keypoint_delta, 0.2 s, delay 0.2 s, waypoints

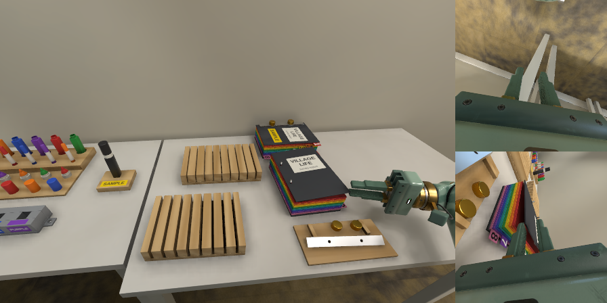R 337 396 358, -94 15 29, -14 -99 5, 20. L -190 676 84, 18 96 24, -97 21 -13, 28. Base. Head -12 37. Camera 1337, 0 61 80, 100 0 0

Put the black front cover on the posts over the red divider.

R481464496530567491506557505 L499501501 B500500500
